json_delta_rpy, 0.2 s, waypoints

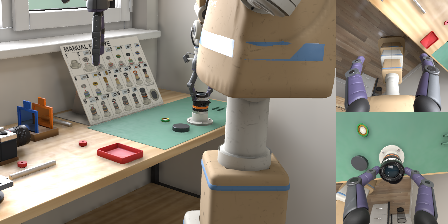R 30 -673 101, -1 0 -100, -75 -66 1, 53, tips 0 -35 146, 0 35 147. L 347 -13 351, 0 0 -100, 0 -100 0, 126, tips 0 75 146, 0 -74 147. Base. Camera 260 1179 546, -6 -96 -26, -100 5 3

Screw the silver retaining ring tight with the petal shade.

{"right": {"position": {"x": 0.0, "y": 0.1, "z": 0.5}, "rotation": {"roll": 0.1, "pitch": -0.1, "yaw": 0.5}, "grip": 0.30, "thumb": {"thumb_x": 0.0, "thumb_y": 2.8, "thumb_z": 0.0}, "index": {"index_x": 0.0, "index_y": -2.6, "index_z": -0.1}}, "left": {"position": {"x": -0.2, "y": 0.0, "z": 0.0}}}
